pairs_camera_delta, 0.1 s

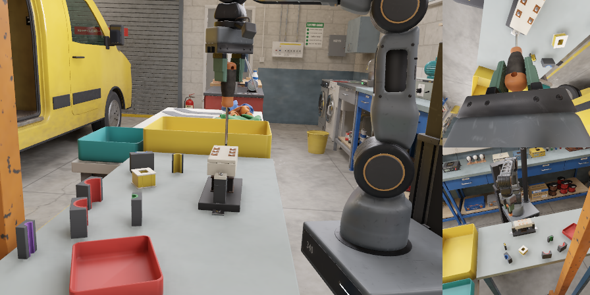R 16 -162 887, -3 98 22, -85 9 -52, 31. Base. Camera 298, 4 -97 -22

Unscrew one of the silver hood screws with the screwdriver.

position x=+0 y=-1 z=+0 rotation rx=-0.7 ry=+27.4 rz=+5.9 grip=-31 | base forward=+0 left=+0 turn_left=+0.0
